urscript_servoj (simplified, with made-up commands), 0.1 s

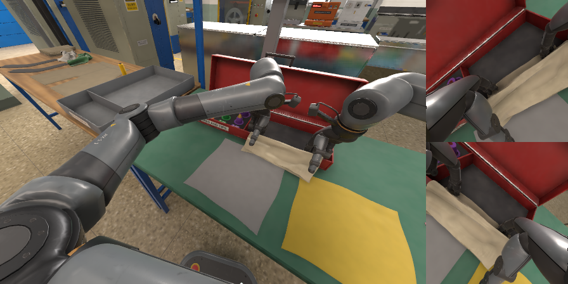R joints 85 88 -78 111 -86 80 -122, 468 -212 52, -40 12 -91, 87 -26 -42, 96, tips 17 -13 122, 29 107 123, 6 107 125, -13 40 67. L joints 75 32 -56 99 73 -99 61, 531 -40 53, -41 11 -90, -87 25 43, 96, tips 17 12 122, 29 -106 123, 6 -107 124, -13 -40 66. Torso joints 461. Base. Head 14 46. Camera 129 20 417, 68 17 -72, 25 -97 0
right: servoj([1.4854, 1.5354, -1.3549, 1.9381, -1.4968, 1.3969, -2.1211])
right: rq_move(0)
right: set_thumb([0.017, -0.013, 0.122])
right: set_index([0.029, 0.107, 0.123])
right: set_middle([0.006, 0.107, 0.125])
right: set_ring([-0.013, 0.040, 0.067])
left: servoj([1.3118, 0.5632, -0.9735, 1.7342, 1.2691, -1.7213, 1.0586])
left: rq_move(0)
left: set_thumb([0.017, 0.012, 0.122])
left: set_index([0.029, -0.106, 0.123])
left: set_middle([0.006, -0.107, 0.124])
left: set_ring([-0.013, -0.040, 0.066])
set_torso([0.461])
set_base([0.000, 0.000, 0.0000])
set_head([0.2490, 0.7981])

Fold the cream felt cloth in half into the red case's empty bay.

right: servoj([1.4813, 1.5371, -1.3563, 1.9418, -1.4997, 1.3922, -2.1189])
right: set_middle([0.006, 0.108, 0.124])
left: servoj([1.3101, 0.5625, -0.9754, 1.7342, 1.2667, -1.7192, 1.0586])
left: set_index([0.029, -0.107, 0.124])
left: set_middle([0.006, -0.108, 0.125])
left: set_ring([-0.013, -0.041, 0.066])
